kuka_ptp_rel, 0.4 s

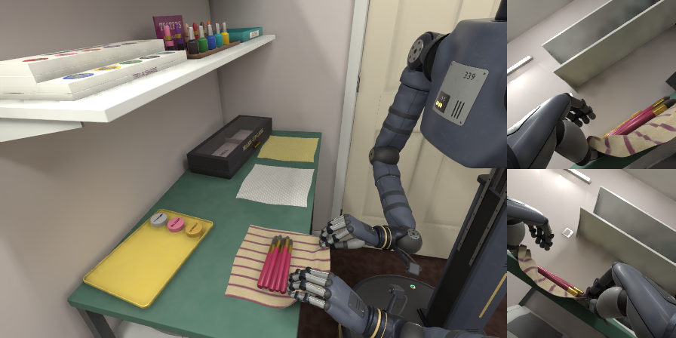R joints 14 3 -90 78 -88 -88 106, 394 90 476, 90 3 -44, 44 1 90, 0, tips 15 41 125, 21 50 126, 4 48 125, -13 47 122, -28 49 110. L joints 19 58 -79 91 -108 -65 159, 475 243 501, 85 -36 -38, -35 14 -93, 43, tips 15 -18 124, 21 -76 126, 4 -75 126, -12 -76 121, -27 -78 110. Torso joints 730. Base. Camera 524 623 1021, 8 -86 -50, -100 -6 -6

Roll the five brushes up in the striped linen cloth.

R: GRIP(0.5)
L: PTP_REL {A1 -0.93, A2 0.13, A3 -0.35, A4 -0.13, A5 -0.48, A6 -1.18, A7 -0.02}
L: GRIP(42.5)
